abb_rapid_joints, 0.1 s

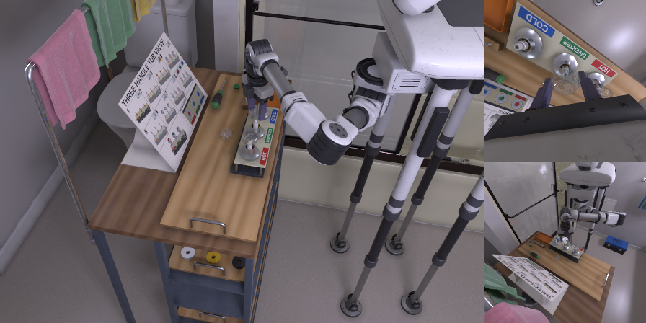R joints -63 103 70 127 68 97 79, 594 -20 164, 0 0 -100, -55 84 0, 50. Torso joints 597. Camera 663 1103 1096, -2 -69 -72, -100 1 2
MoveAbsJ [-62.9,102.6,70.5,126.7,67.8,97.5,79.4], vmax, fine, tool0;
g_MoveTo 50.2;
Set_torso [596.6];

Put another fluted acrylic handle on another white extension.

MoveAbsJ [-63.0,102.4,71.0,127.0,68.3,97.2,79.3], vmax, fine, tool0;
g_MoveTo 44.4;
